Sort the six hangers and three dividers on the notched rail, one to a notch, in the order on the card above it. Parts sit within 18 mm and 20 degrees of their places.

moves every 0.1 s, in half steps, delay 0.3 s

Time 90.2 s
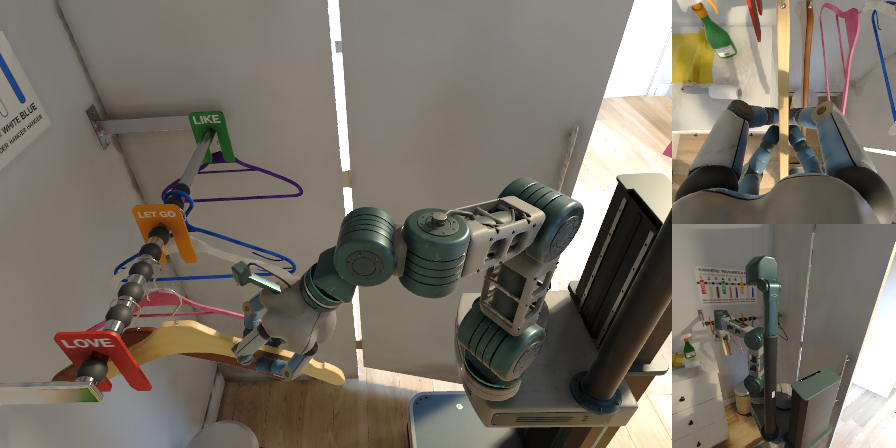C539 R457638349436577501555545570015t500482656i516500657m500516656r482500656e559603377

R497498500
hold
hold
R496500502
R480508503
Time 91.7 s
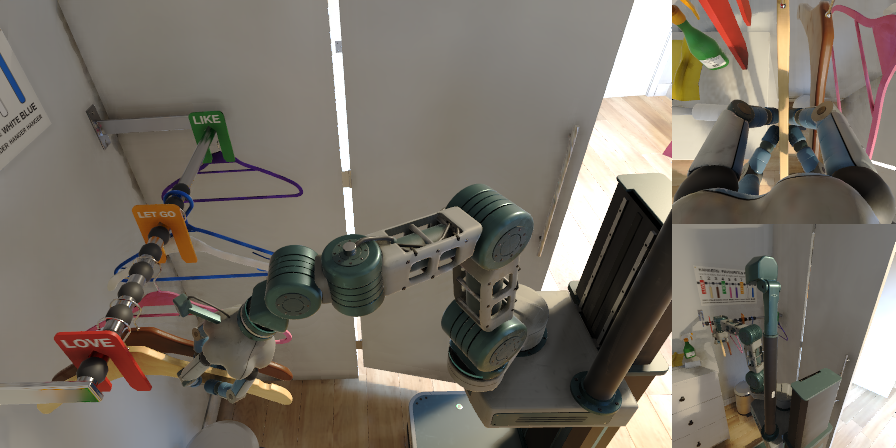C539 R438651350436577501555545570015t500482656i516500657m500516656r482500656e545603375

Rt500512493i477500486m499477486r523500486
R502502501t500504498i492500496m500492496r508500496
Rt500499500i501500500m500501500r499500500
R500502500t500497500i503500500m500503500r497500500
R500502500t500496500i505500500m500505500r495500500
R503500500t500488501i513500500m500513500r489500500
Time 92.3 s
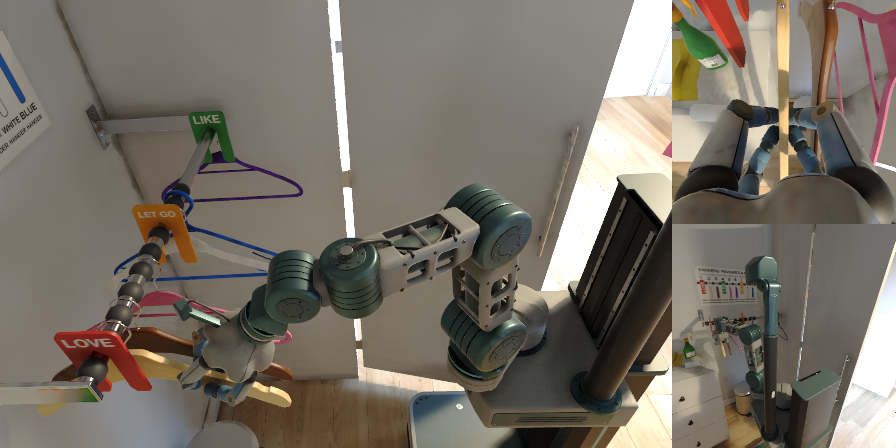C539 R438652350436577501555545570017t500481656i517500657m500517657r481500656e546603376

R516482499t500487501i515500500m500515500r488500500
R529462502t500493501i509500501m500509501r493500501
R542444507t500499500i502500500m500502500
R547438518t500502500m500499500
R532446547501502506500m500499500
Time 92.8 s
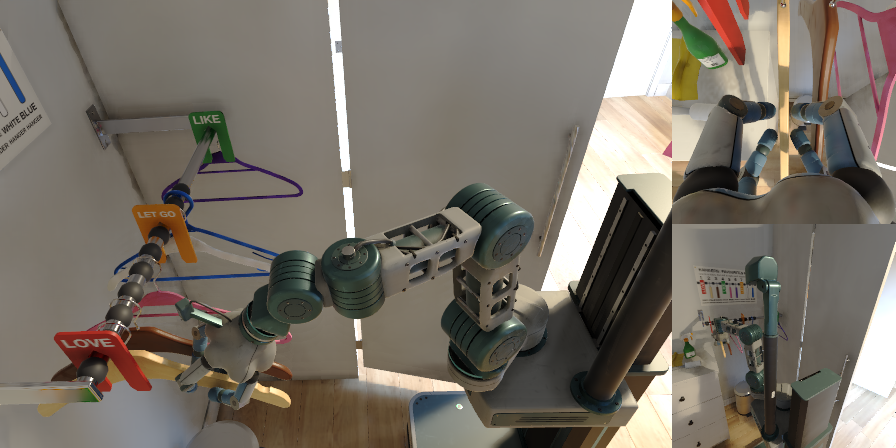C539 R440650350436577501555545570044t500468657i531500657m500531657r470500657e548603376

R513460577500502513500
R497472600500500517500
R493478610500500517500
R492480611500500517500
R492480611500500517500
